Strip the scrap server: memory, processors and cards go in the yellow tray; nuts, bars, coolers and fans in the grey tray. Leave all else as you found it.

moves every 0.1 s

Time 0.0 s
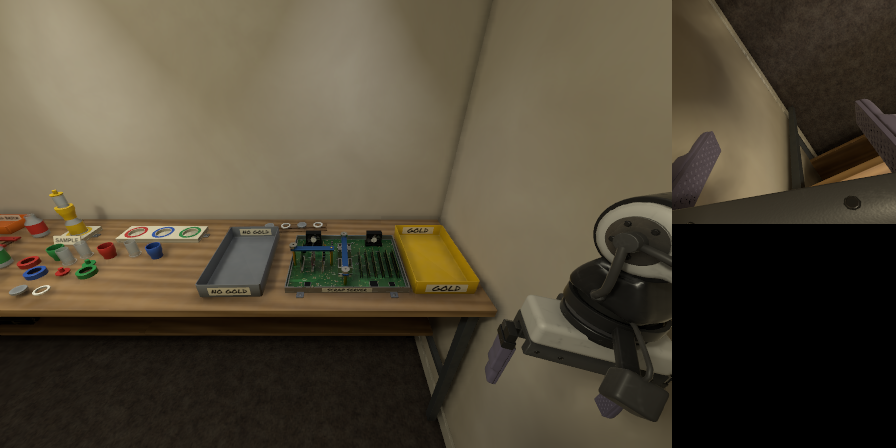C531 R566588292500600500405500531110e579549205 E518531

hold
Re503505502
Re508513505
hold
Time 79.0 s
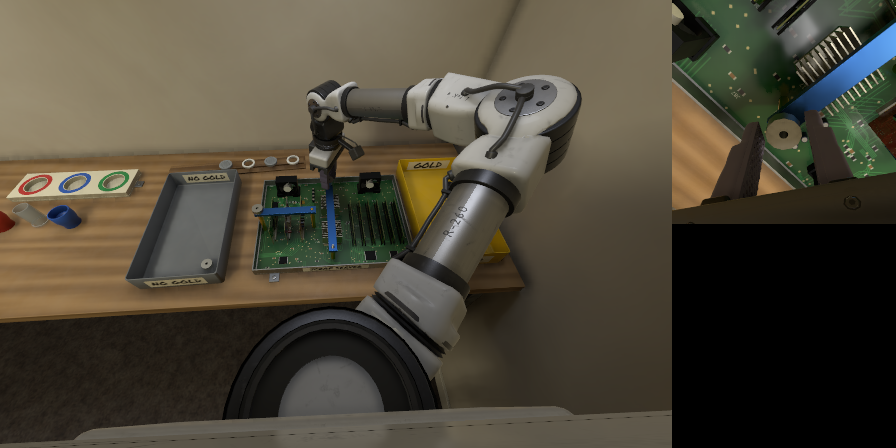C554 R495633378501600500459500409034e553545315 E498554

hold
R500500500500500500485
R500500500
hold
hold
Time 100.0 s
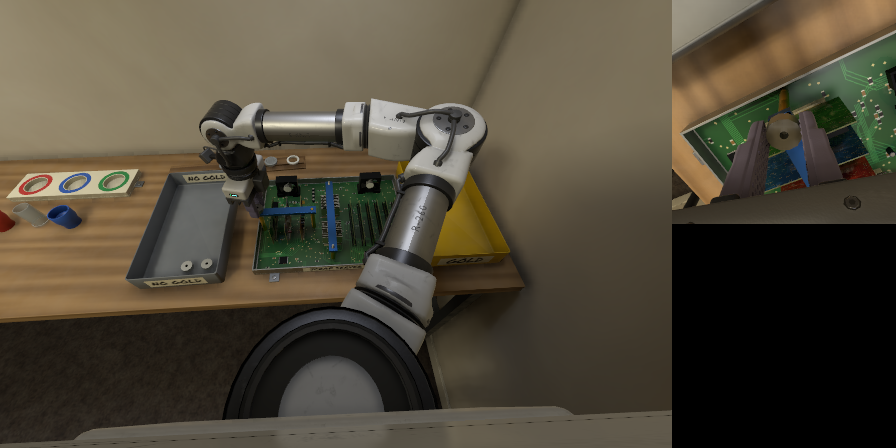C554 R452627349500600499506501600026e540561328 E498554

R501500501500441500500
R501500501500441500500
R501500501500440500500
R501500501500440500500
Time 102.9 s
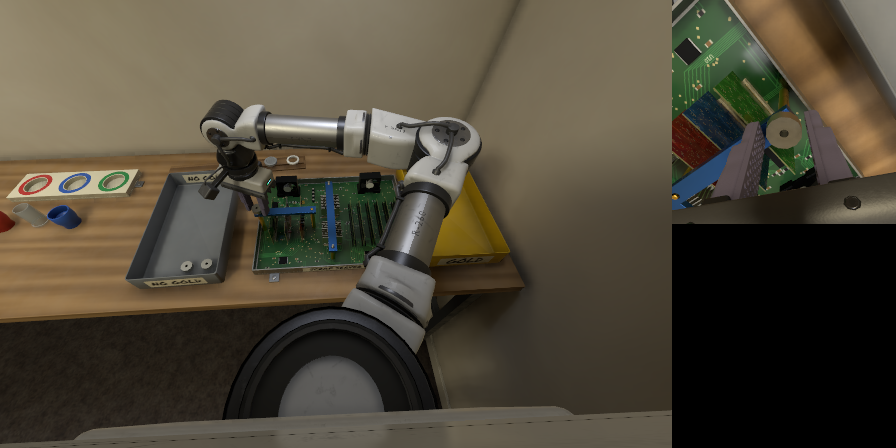C554 R452627349500600499410500544034e540566329 E498554

R500500500500560500500
R500500500500560500500
R500500500500559500500
R500500500500559500500
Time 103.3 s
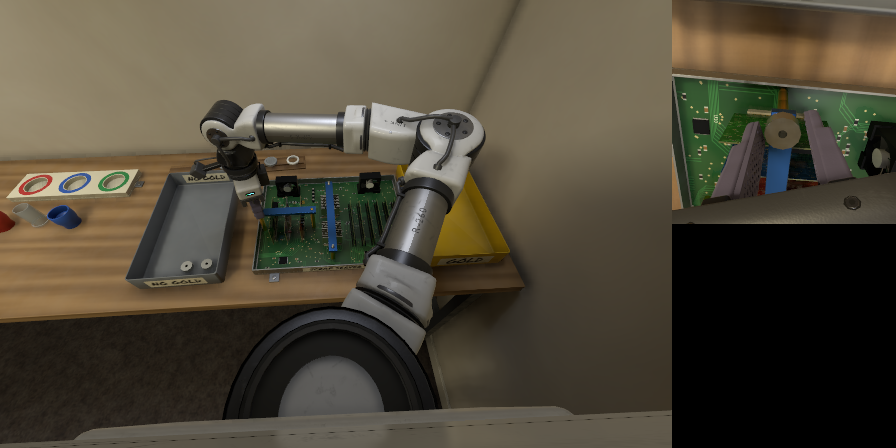C554 R452627349500600500471500596034e540563328 E498554

R500500500500560500500e500494499
R500500500499560500500
R500500500499560500500
R500499500500559500500
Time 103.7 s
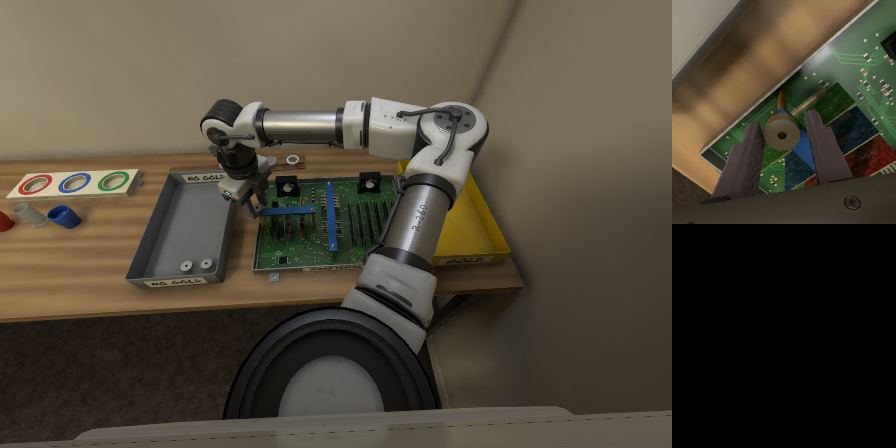C554 R452627349500600499551501586034e540560328 E498554

R500499500500559499500e499492499
R500500500500560500500
R500500500500560500500
R500500500500560500500
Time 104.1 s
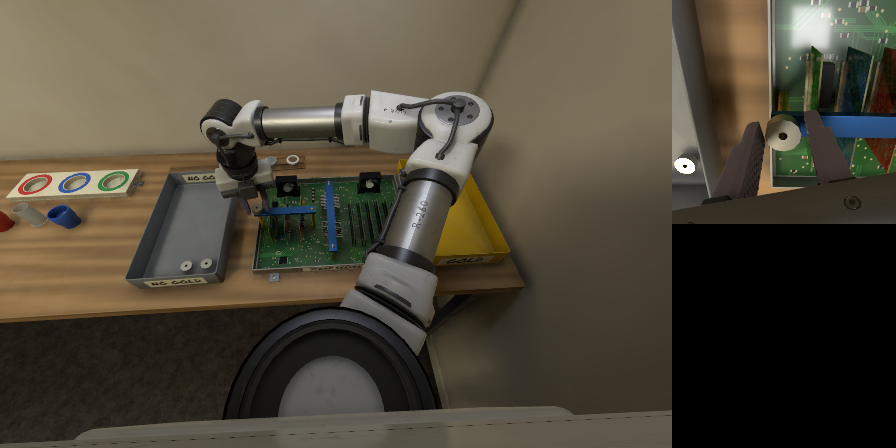C554 R452627349500600499598500521034e540556327 E498554

R500500500500559499500
R499500500500559500500e497491499
R500500500500559500500
R500500500500560500500
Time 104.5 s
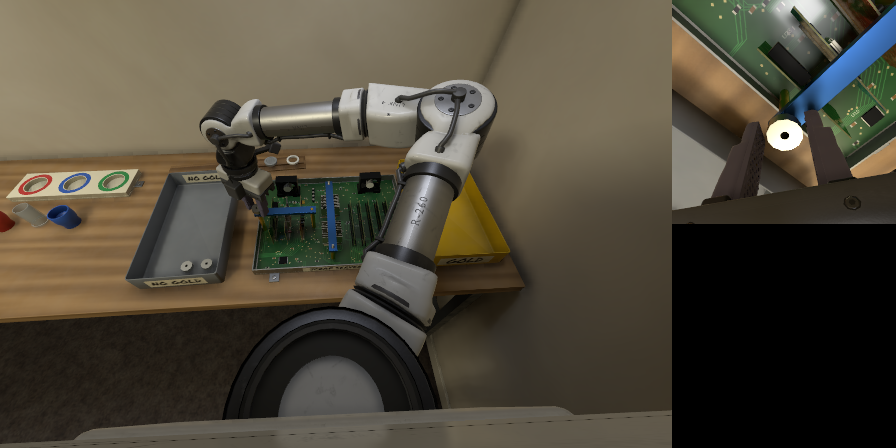C554 R452627349500600500582500443034e539552326 E498554

R500499500499560500500
R499499500499560500500
R500500500500556500500e497490498
R500500500500536500500
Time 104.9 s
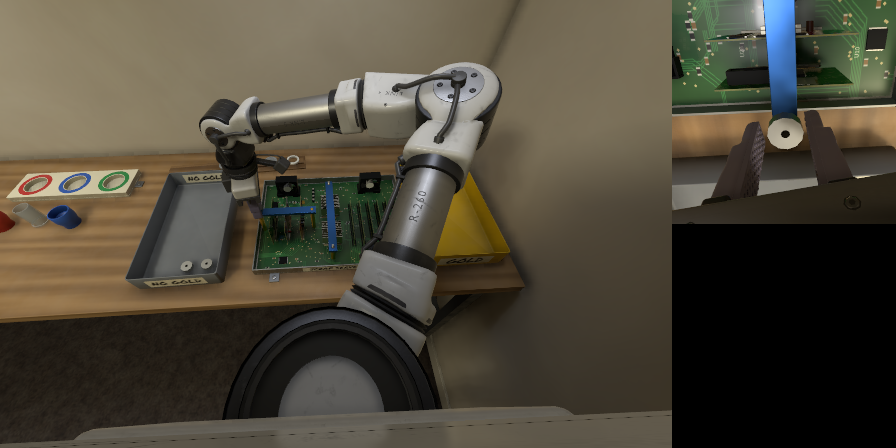C554 R452627349500600500517500402034e537547325 E498554

R500500500500515500500
hold
R500500500500500500485
hold
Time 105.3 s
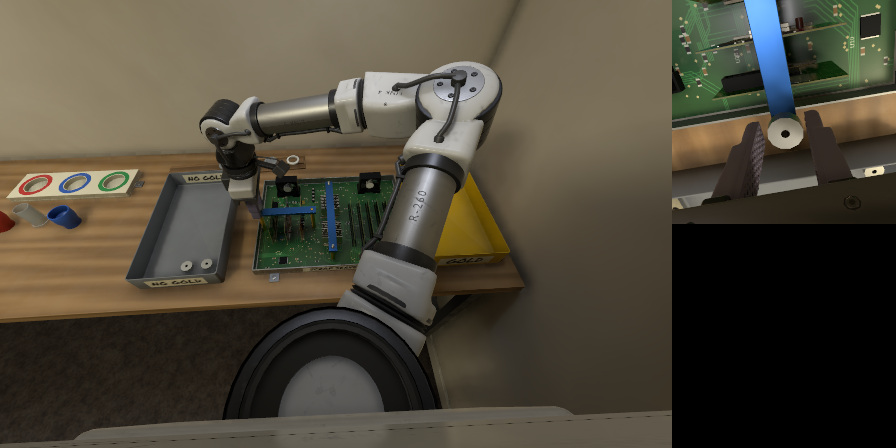C554 R452627349500600499512499401034e537547325 E498554

hold
hold
hold
hold
hold
R500500501500500500504
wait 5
R500500501500477500500
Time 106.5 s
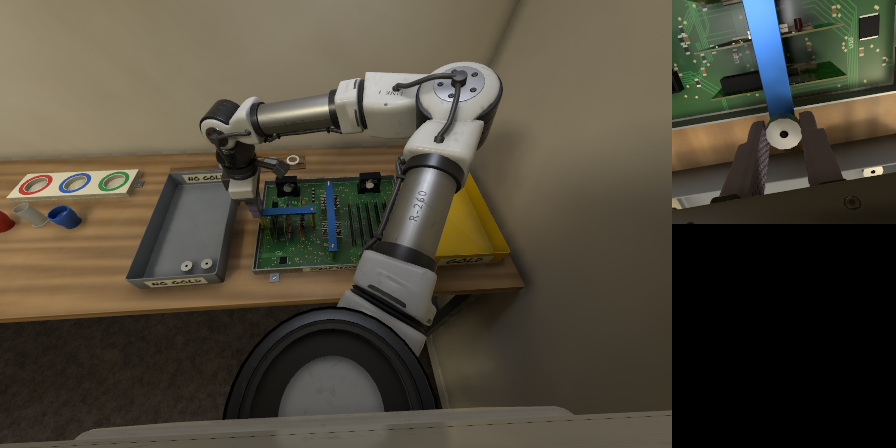C554 R452627349500600499513499401026e537547325 E498554

R500500501500454500500
R500500501500441500500
R500500501501441500500
R500500501501441500500
